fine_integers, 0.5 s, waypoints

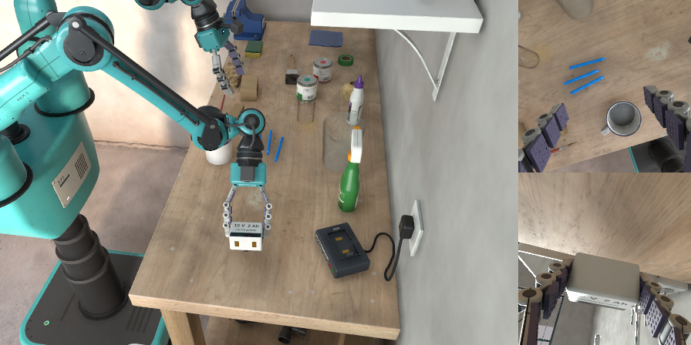R 638 -164 88, 6 -71 -70, 100 9 0, 74. L 548 200 270, 35 -4 -94, -12 -99 0, 93. Camera 782 -804 895, -12 72 -69, 99 15 -2
63770,-16442,8812,16631,18171,-7016,7379,54836,20003,26954,30632,-1852,5549,9297

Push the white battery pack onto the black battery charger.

65793,-16201,9724,18733,18278,-6203,6417,55566,17424,25417,30382,-2097,6348,9300
